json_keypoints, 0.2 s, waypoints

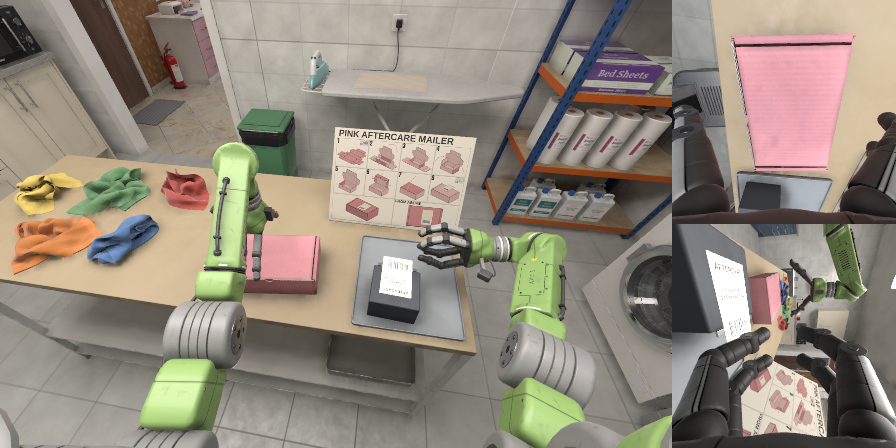R 555 -213 979, 16 98 -14, 2 13 99, 29, tips 18 -22 146, 18 22 147, -18 22 147, -18 -22 146. L 578 194 947, 0 1 -100, 100 -6 0, 126, tips 18 100 127, 18 -98 133, -18 -102 129, -18 102 129. Base. Head 0 46. Camera 116 -5 1517, 69 1 -72, 1 -100 0
{"right": {"points": [536.0, -330.1, 995.1, 554.5, -216.0, 954.7, 555.6, -209.5, 1003.0], "thumb": [18.4, -22.5, 146.0], "index": [18.4, 22.3, 146.6], "middle": [-18.4, 22.2, 146.5], "ring": [-18.4, -22.5, 146.4]}, "left": {"points": [578.7, 193.1, 1067.2, 651.1, 189.6, 946.8, 505.3, 198.4, 947.5], "thumb": [18.0, 100.4, 127.3], "index": [18.4, -98.4, 132.8], "middle": [-18.4, -101.6, 129.0], "ring": [-18.4, 102.2, 128.6]}, "base": [0.0, 0.0, 0.000], "head": [0.008, 0.807]}

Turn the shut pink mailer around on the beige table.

{"right": {"points": [535.5, -328.2, 996.1, 554.0, -214.2, 955.3, 555.2, -207.6, 1003.9], "thumb": [18.4, -22.8, 146.1], "index": [18.4, 22.2, 146.6], "middle": [-18.4, 23.0, 146.6], "ring": [-18.4, -22.3, 146.4]}, "left": {"points": [578.2, 195.5, 1067.0, 650.6, 191.4, 946.7, 504.8, 200.3, 947.3], "thumb": [18.0, 100.9, 126.7], "index": [18.4, -102.5, 128.1], "middle": [-18.4, -102.4, 128.2], "ring": [-18.4, 102.4, 127.9]}, "base": [12.6, -33.5, 0.017]}
